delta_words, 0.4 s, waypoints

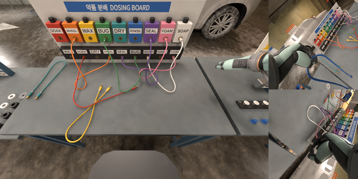R 424 314 364, 41 60 69, -91 27 31, 0, tips 15 32 90, 16 48 92, 5 37 62. L -611 83 147, 11 97 23, -36 26 -90, 0, tips 14 -39 102, 18 -45 101, 4 -33 90. Base. Head 0 45. Camera 1329, 0 81 59, 100 0 0

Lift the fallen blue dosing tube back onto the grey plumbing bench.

R right 0t500499500i500500500m500500500 L right 102 up 4 away 66 tipaway 5 cw 16 tipright 1t502491496i499507497m500501499 B500500500
